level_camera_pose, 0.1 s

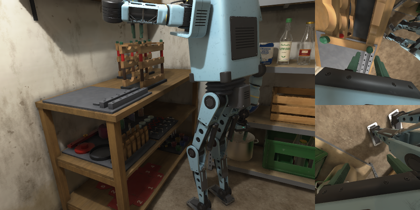R 559 740 1334, -14 99 -4, -93 -15 -34, 110. L -119 -10 1291, 0 100 1, 89 1 -46, 41. Base. Camera 1172, -1 32 95, 100 4 0
R640685583486599496407485466110 L470498573500600501589501454041 B500500500

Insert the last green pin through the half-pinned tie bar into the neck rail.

L464495565500600501589501454081
